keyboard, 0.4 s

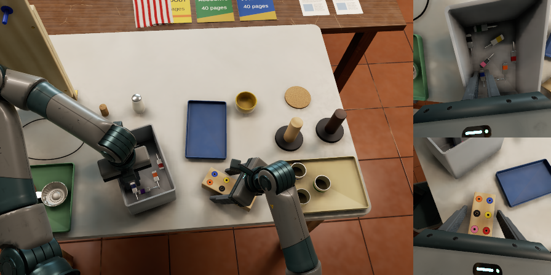R 86 1088 396, -44 87 23, 47 0 88, 88. L -180 1081 399, 0 100 0, 93 0 36, 19. Camera 1108, 3 89 45, 100 -4 0

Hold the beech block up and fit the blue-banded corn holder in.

L> a1 f8
